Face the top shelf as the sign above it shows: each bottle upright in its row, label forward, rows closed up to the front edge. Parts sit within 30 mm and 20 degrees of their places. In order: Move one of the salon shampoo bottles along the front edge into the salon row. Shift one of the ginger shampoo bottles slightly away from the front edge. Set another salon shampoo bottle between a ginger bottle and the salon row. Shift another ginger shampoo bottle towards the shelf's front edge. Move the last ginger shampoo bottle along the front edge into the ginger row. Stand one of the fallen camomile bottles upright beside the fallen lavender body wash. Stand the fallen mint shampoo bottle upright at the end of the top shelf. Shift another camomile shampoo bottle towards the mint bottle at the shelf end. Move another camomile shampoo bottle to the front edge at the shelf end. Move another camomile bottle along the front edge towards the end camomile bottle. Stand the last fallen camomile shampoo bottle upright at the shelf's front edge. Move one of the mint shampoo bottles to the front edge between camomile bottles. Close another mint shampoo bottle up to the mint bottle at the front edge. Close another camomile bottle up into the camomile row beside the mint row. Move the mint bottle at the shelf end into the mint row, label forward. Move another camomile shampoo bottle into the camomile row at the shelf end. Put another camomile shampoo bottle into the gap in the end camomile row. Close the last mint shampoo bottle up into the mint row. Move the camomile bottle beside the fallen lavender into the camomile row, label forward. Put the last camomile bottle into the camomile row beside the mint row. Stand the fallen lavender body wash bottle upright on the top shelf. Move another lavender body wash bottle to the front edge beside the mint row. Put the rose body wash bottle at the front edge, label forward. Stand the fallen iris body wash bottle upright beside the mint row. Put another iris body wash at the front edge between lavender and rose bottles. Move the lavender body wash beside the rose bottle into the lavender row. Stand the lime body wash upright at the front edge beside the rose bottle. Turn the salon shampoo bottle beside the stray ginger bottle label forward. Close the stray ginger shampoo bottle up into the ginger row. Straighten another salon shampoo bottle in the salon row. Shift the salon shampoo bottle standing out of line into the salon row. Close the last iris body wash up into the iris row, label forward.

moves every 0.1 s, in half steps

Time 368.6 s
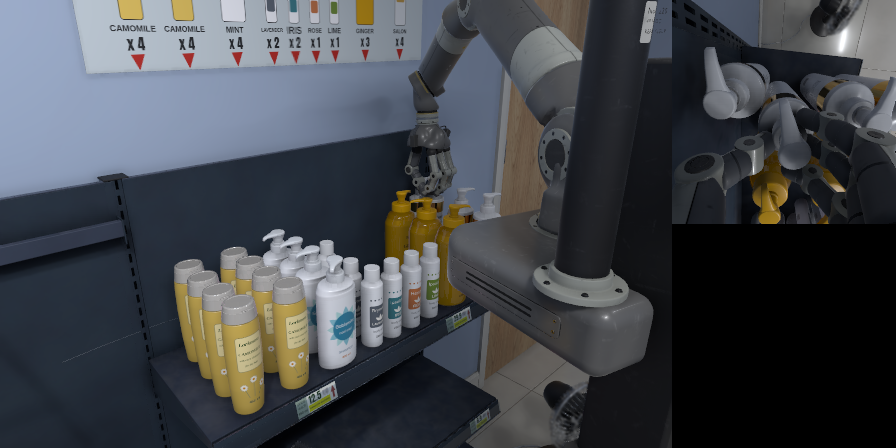C519 R563585567504600496567494426025t500480675i530521677m500528679r470508673e572475481

R501492497502494499500
R495490494501492497500
R492488493501492497500
R493488490499492498500
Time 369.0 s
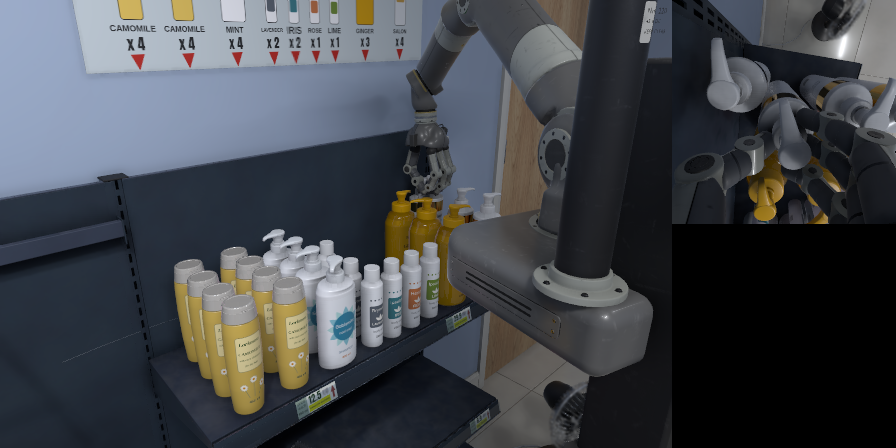C519 R562584566505600496571493430025t500480675i530521677m500528679r470508673e571473480

R499488494499492498500
R510488502499492498500
R513490505500492500500
R509492500500494500500
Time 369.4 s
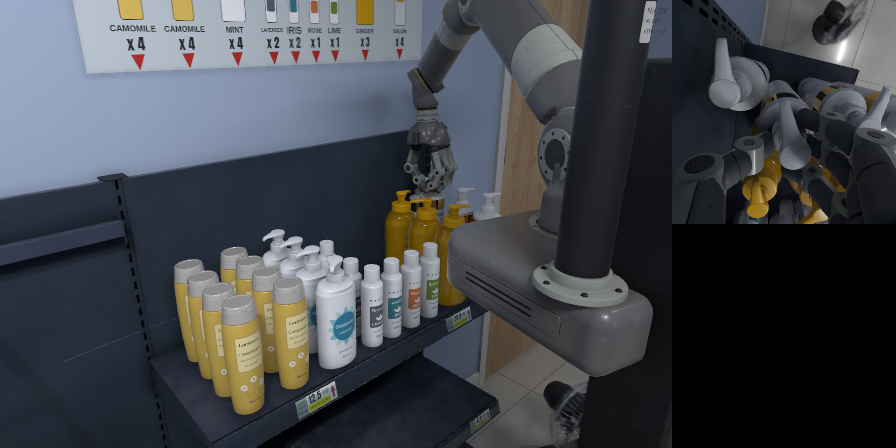C519 R564583567506600496575493435025t500480675i530521677m500528679r470508673e572473480

R498492490502496499500
R484494481
R482498480
R491502486500502500500
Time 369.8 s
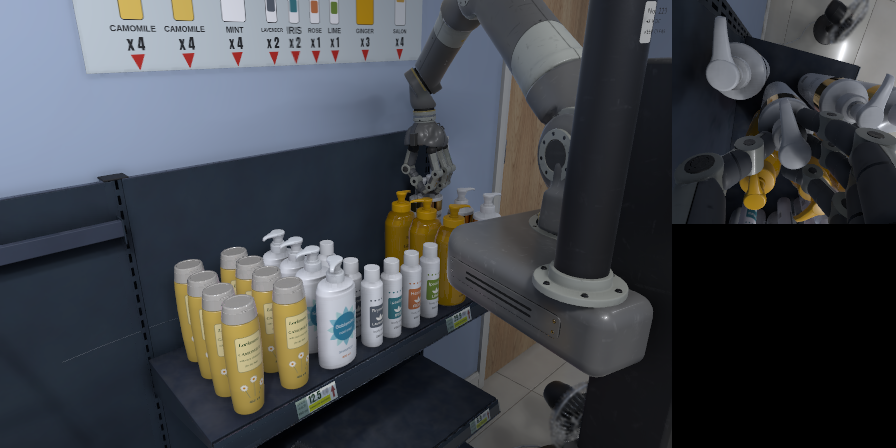C519 R561584563506600496576493435025t500480675i530521677m500528679r470508673e571471478

R507506501500506500500
R520512515500508500500
R528516522500510500500
R531520523500510500500t500523490m500475491
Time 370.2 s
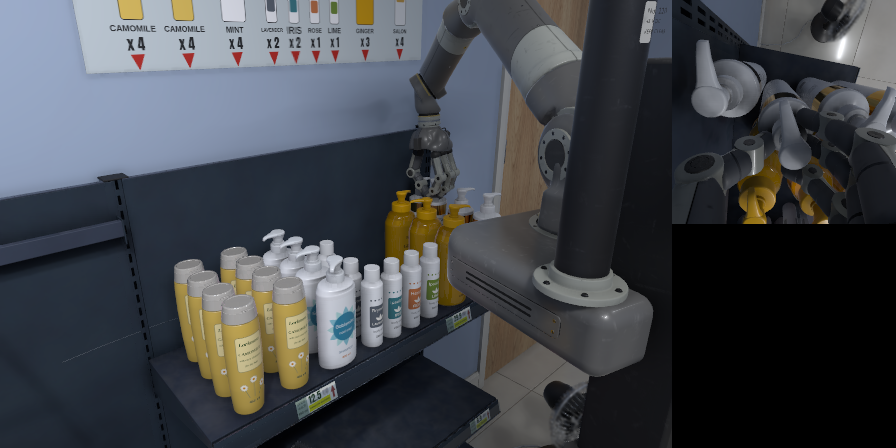C519 R565587566506600496572493431025t500480675i530521677m500528679r470508673e572474481

R526518519502506499500
R516514510502504499500
R506510504t500512495i500493497m500487496
R502504499t500500499i500500501m500500501
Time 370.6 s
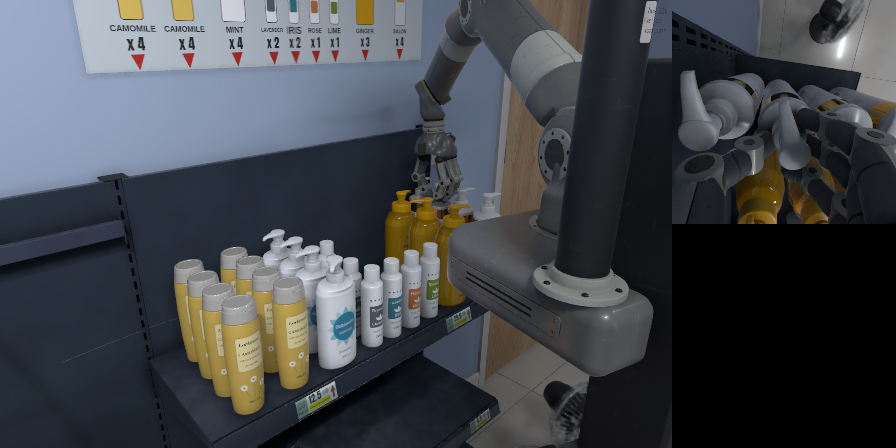C519 R569591569506600496570493429026t500479675i530521677m500528679r470508673e573478484

R503502497t500499500i500502500m500501500r500502500
Rt500498500i500503500m500503500r500503500
R501502497t500497500i500504500m500504500r500505501
R501502497t500491500i500508500m500507499r500513502
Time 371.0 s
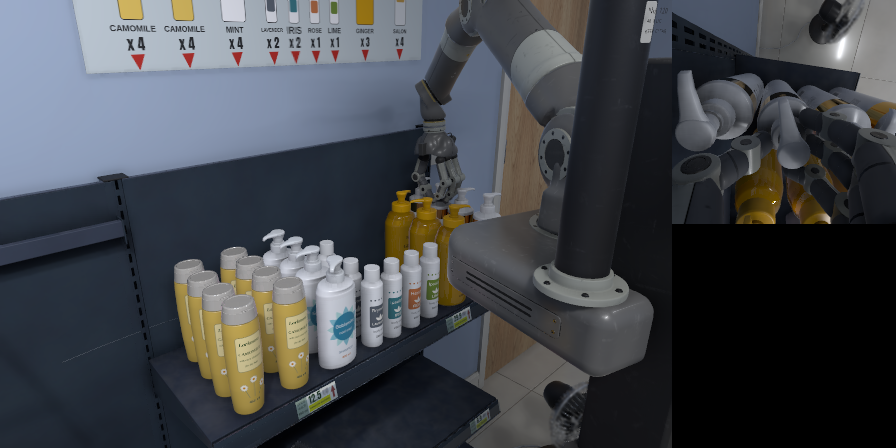C519 R569591569506600496570493429033t500475675i530525678m500532679r470512673e573477483

Rt500488500i500510500m500505499r500517503
Rt500488500i500506500m500500499r500516503
R502500499t500494501m500498500r500511503
Rt500499500m500497500
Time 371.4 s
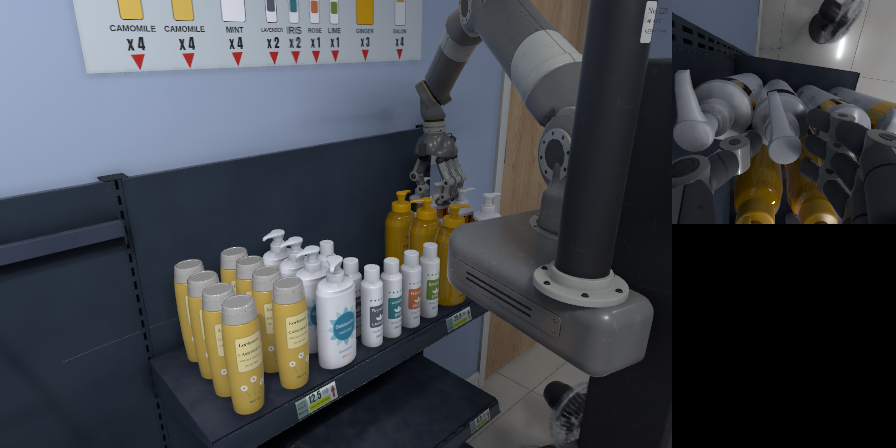C519 R570591568506600496570493429045t500464676i530532678m500532678r470530677e573477483

Rr500503501
hold
Rt500501500
Rm500501500
hold
R499492498500498500500
R496478495500496500500
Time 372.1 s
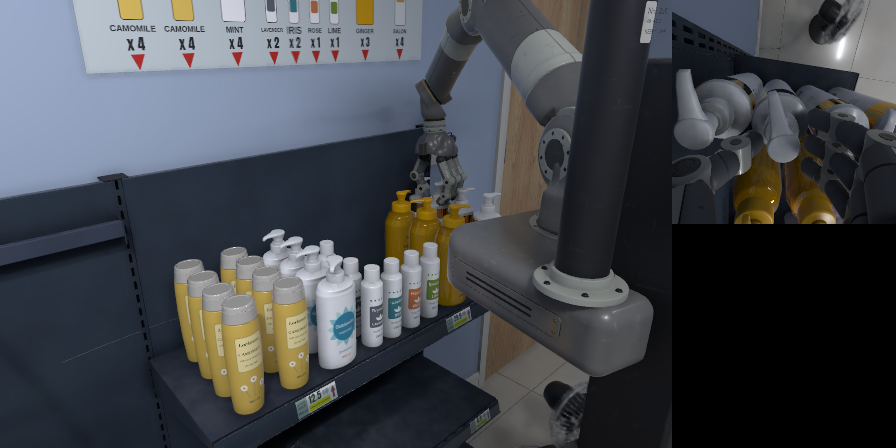C519 R570590568506600496570493429043t500465676i530532678m500532678r470531678e573477483

R490464487500490500500
R483452477499480498500
R472448464499466498500t500497500i500503500m500503500r500504500
R463450453499454498500e501448455
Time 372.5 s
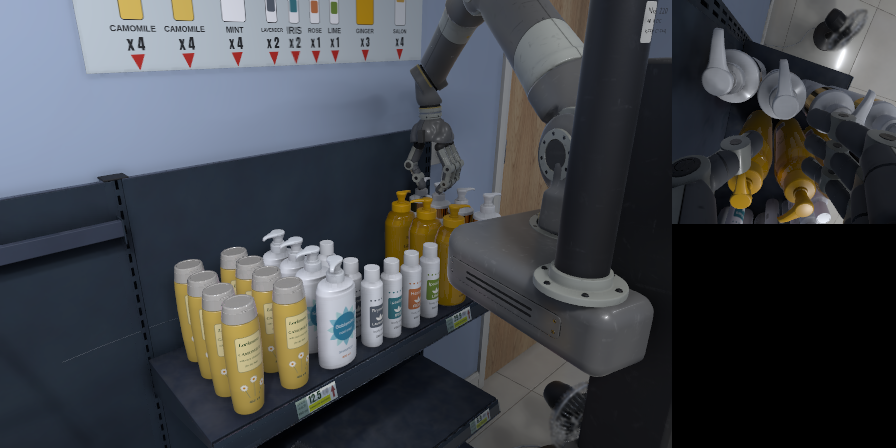C519 R566581564507600497580493441044t500465676i530532678m500533678r470532678e572469477

R456458448499442498500
R449466447499430498500
R440478446498422501500
R437488450498422501500
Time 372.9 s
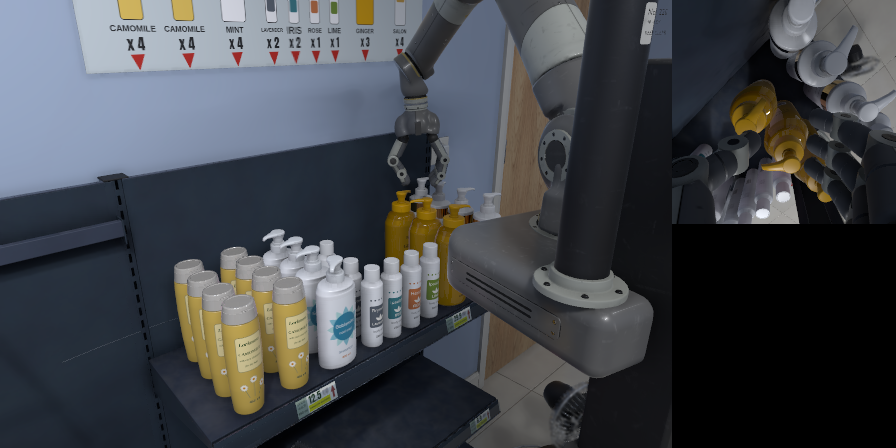C519 R553574550508600502600492496049t500463676i530535678m500535678r470535678e572459467

R438496452500422500500
R436504452499420498500
R434508451497420499500
R433514454498422501500e504490489
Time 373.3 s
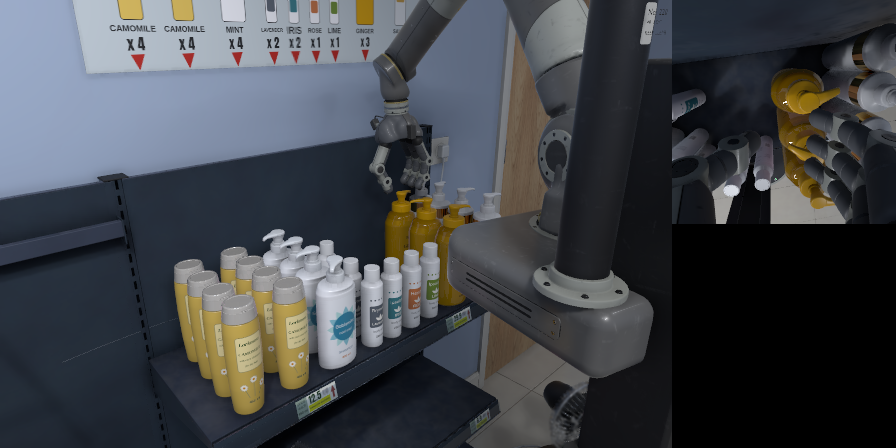C519 R538575540506600506583491555049t500463676i530535678m500535678r470535678e571454461

R435516455498422501500e505494496
R437520454498422501500e501498497
R435524455498420501500e499502503
R435526455498420501500e499506507
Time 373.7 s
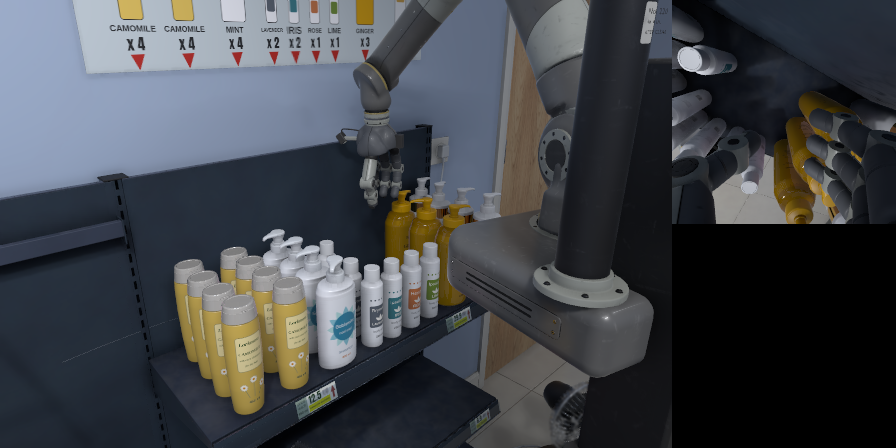C519 R524579530502600508536492593049t500463676i530535678m500535678r470535678e572453460

R436526457498422501500e496508511
R438526456498422501500e495512513
R436528457500420500500e492514517
R438528456499420498500e490518520
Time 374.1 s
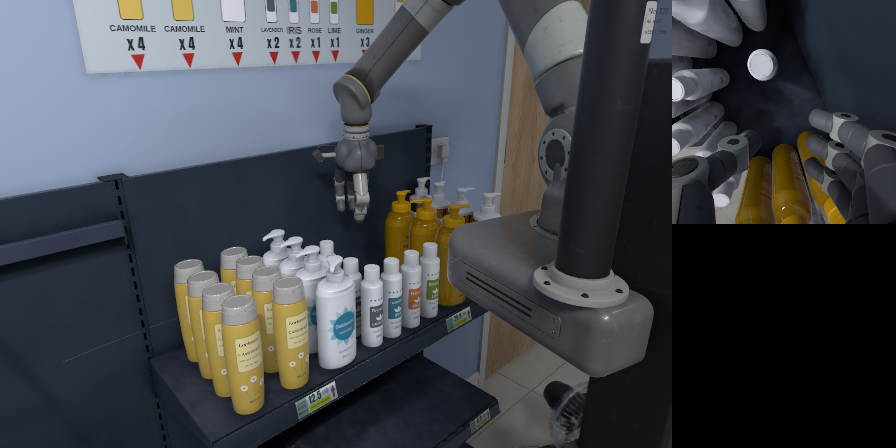C519 R510586520498600507476493597049t500463676i530535678m500535678r470535678e570456463

R437528454497422499500
R438528456498424501500
R445524462500432500500
R458518471500446500500
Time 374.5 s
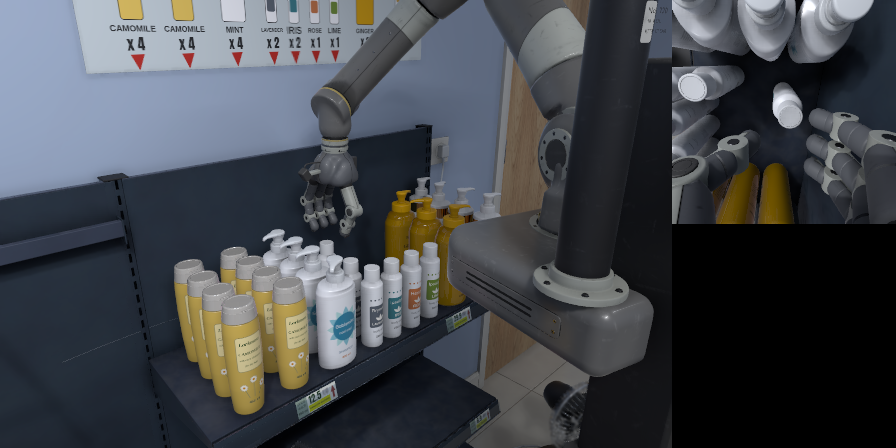C519 R497591511496600505429494570049t500463676i530535678m500535678r470535678e567460468

R471514480500462500500
R480510485498474501500
R487506491498486501500
hold
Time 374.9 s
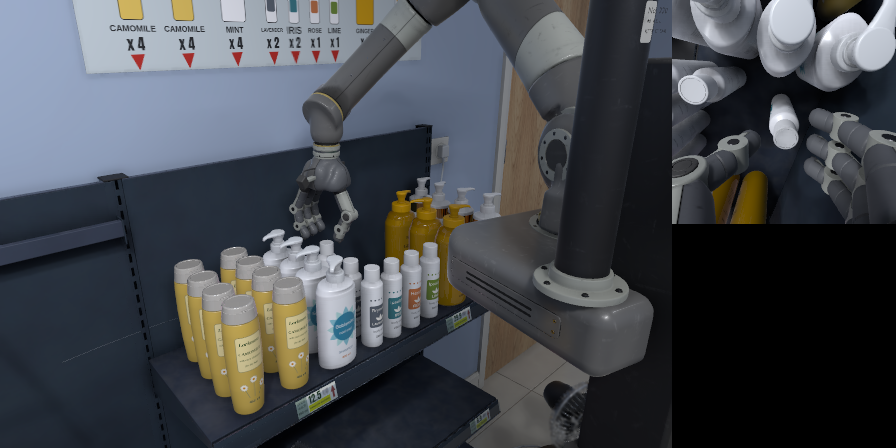C519 R493593508495600503418494557049t500463676i530535678m500535678r470535678e565463470

hold
R501498502500500500500
hold
R500500500
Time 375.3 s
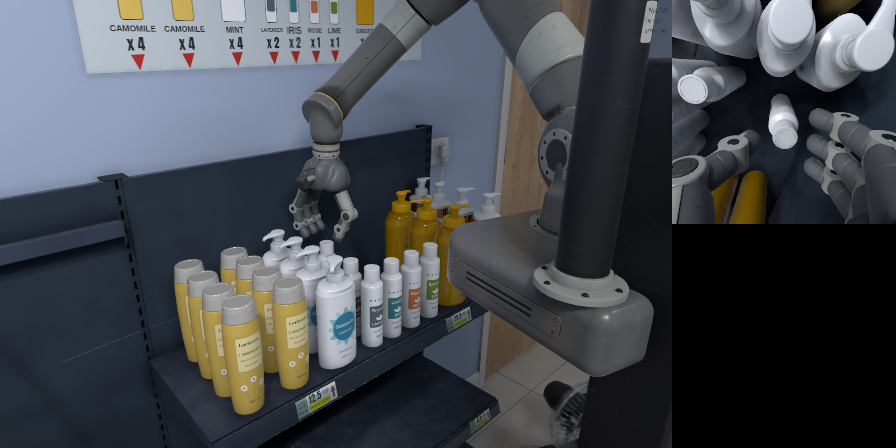C519 R493593509495600503418494557049t500463676i530535678m500535678r470535678e565463470

R500514500
R501536502
R499546503t500504500i500495500m500495500r500496500
R499542503
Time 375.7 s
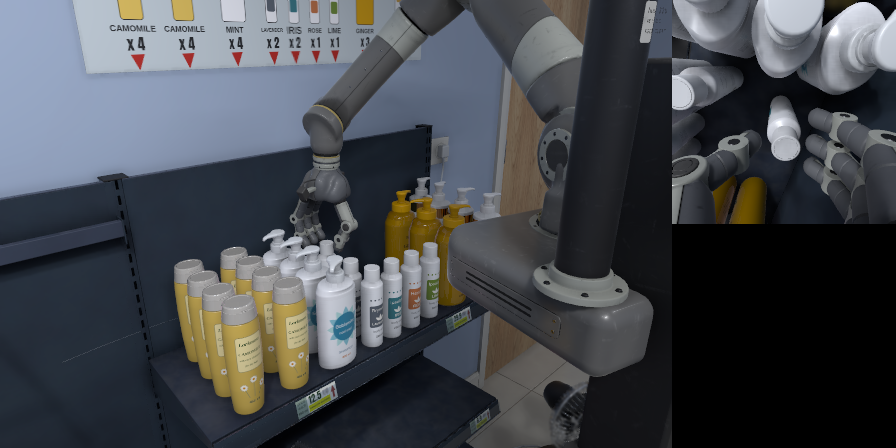C519 R492601509495600503418494557045t500464676i530533678m500533678r470533678e563466472

R500528500t500504500m500495500r500496500
Rt500504500i500495500m500495500r500496500
Rt500504500m500495500r500496500
R504500498t500504500i500495500m500495500r500496500
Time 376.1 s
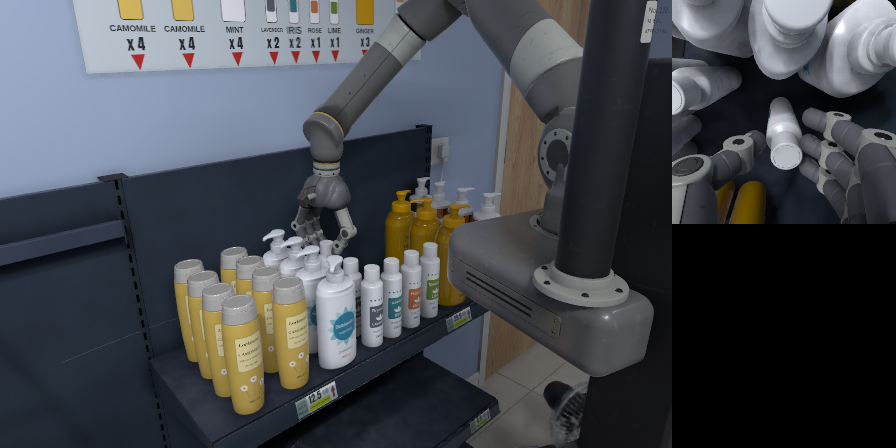C519 R493603509495600503418494557035t500469675i530527678m500527678r470529678e562468473

Rt500504500i500496500m500495500r500496500
Rt500504500i500496500m500494500r500496500
R502498499t500504500i500496500m500494499r500496500
Rt500504500i500496500m500494499r500496500
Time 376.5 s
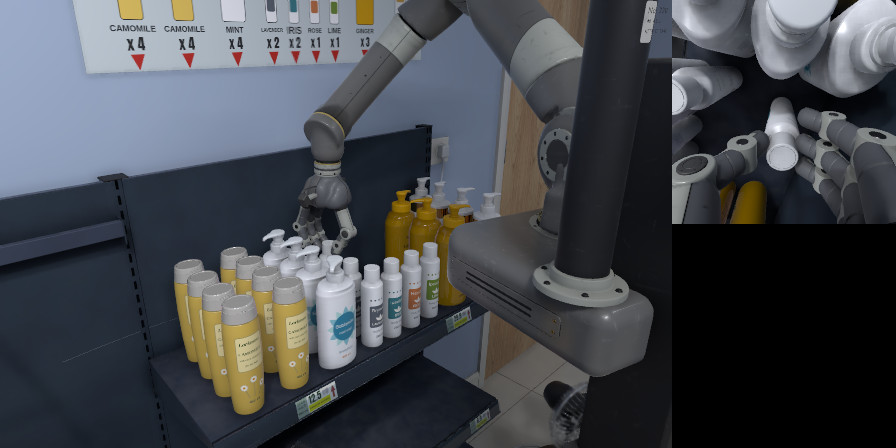C519 R493603509495600503418494557027t500472676i530522678m500522678r470524678e562468473

Rt500499500i500496500m500500499r500496500
Ri500496500r500496500
Ri500496500r500496500
Ri500496500r500496500
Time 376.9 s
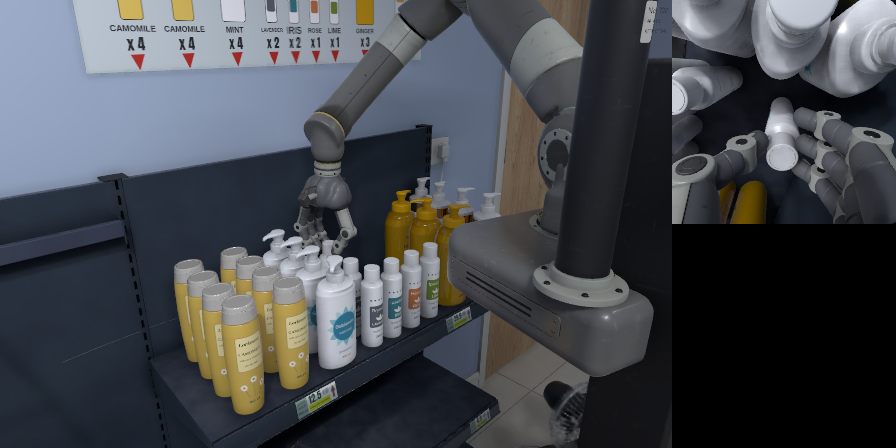C519 R493603509495600503418494557028t500471676i530518678m500523678r470519678e562468473

Ri500495500m500501500r500496500
Ri500495500r500496500
Rr500496500
Rr500496500
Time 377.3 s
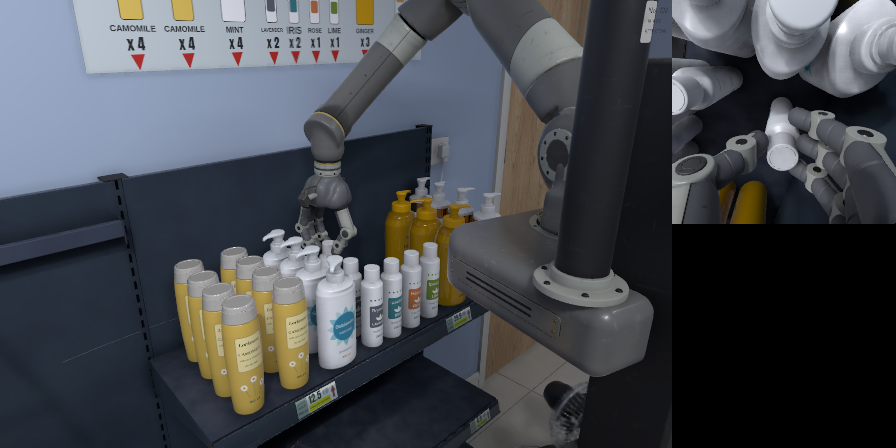C519 R493603509495600503418494557029t500471676i530513678m500524678r470515678e562468473

R500498500t500510497i500496498m500495499r500496498
R500490500t500521492i500491496m500489497r500491496
R500482500t500522492i500490496m500488497r500490496
R502474499m500488496r500490496
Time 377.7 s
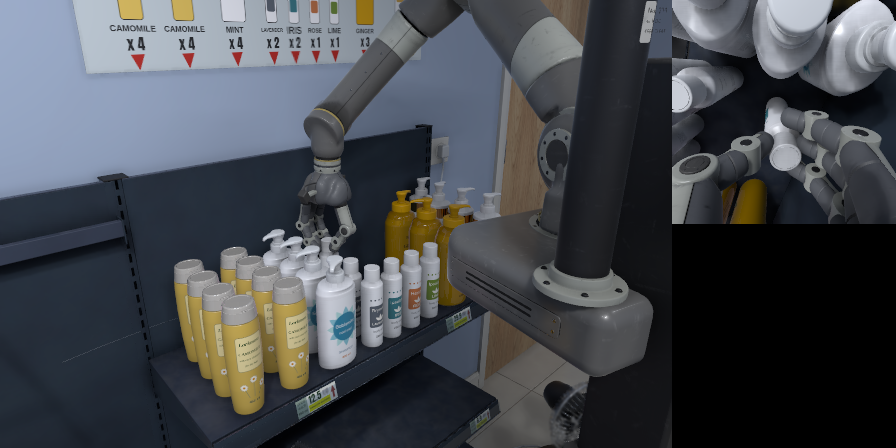C519 R493601509495600503418494557023t500478674i530504674m500523678r470514677e563467473

R500474500t500520492i500495498m500484495r500488495
R499486498t500521491i500496498m500482494r500485494
hold
Rt500523490i500496499m500480493r500483493
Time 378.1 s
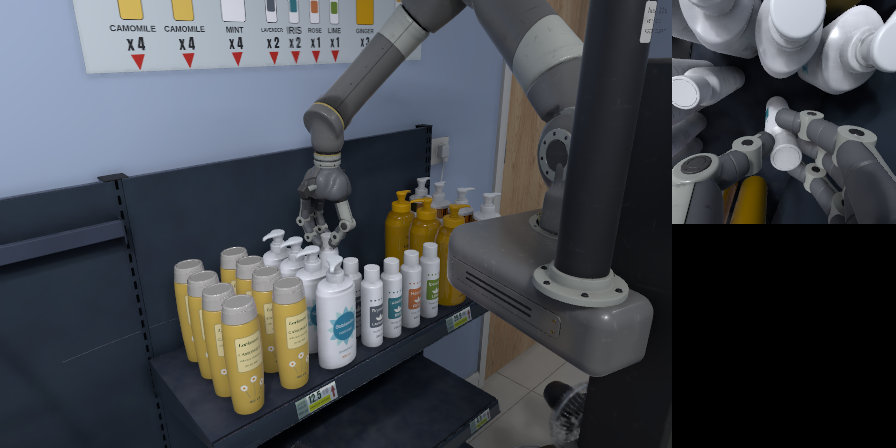C519 R493598508495600503418494557022t500478674i530500672m500523678r470514677e563465471

R500498500
hold
hold
R515494493500512500500e510490493
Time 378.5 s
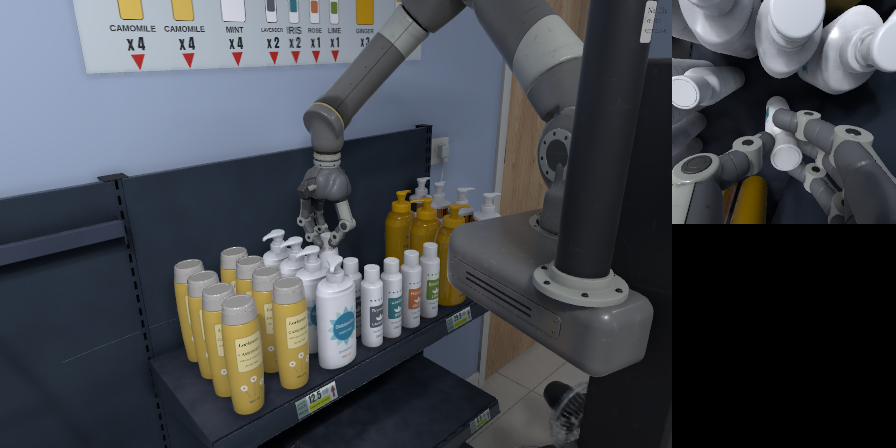C519 R493598508495600503419494558022t500479674i530497672m500524678r470514677e563465471

R533490485502526499500e516476482
R553490476503542501500
R565496470505554502500
R569500468504558500500
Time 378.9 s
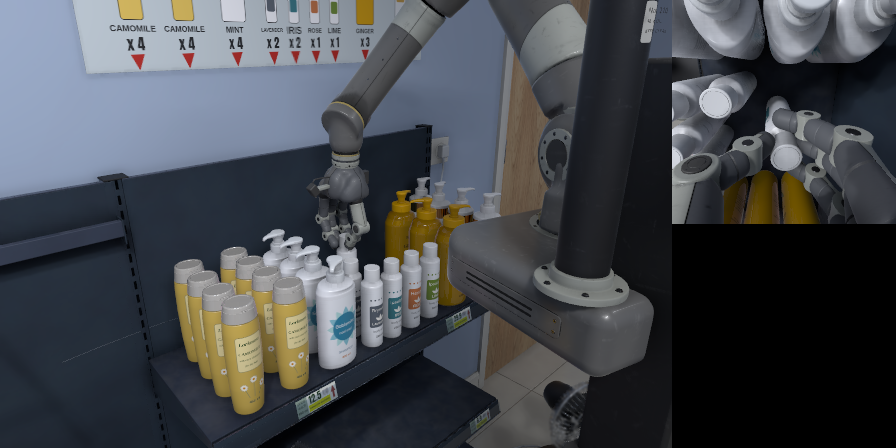C519 R505597503496600508443492582022t500479674i530497672m500524678r470514678e567458465

R566502465504556500500
R557506465504552498500t500522491m500479492
R544510466502542499500
R523506483502524499500
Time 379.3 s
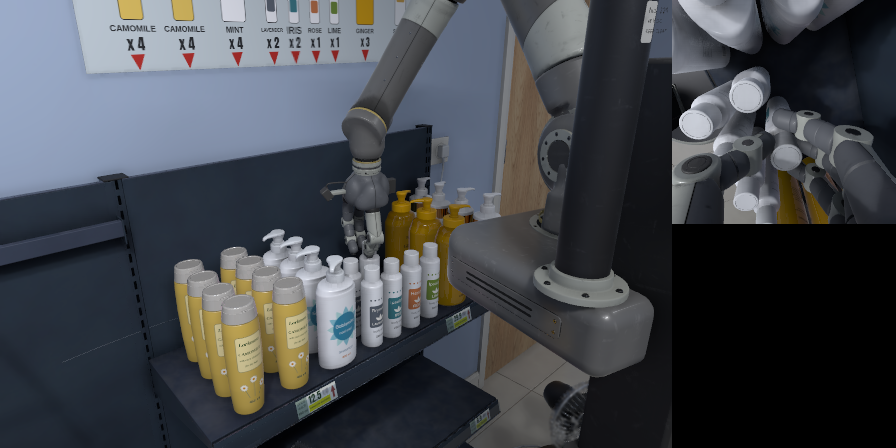C519 R517599496499599511474490596022t500479674i530497672m500524678r470514678e566451456

R507502497
hold
hold
hold
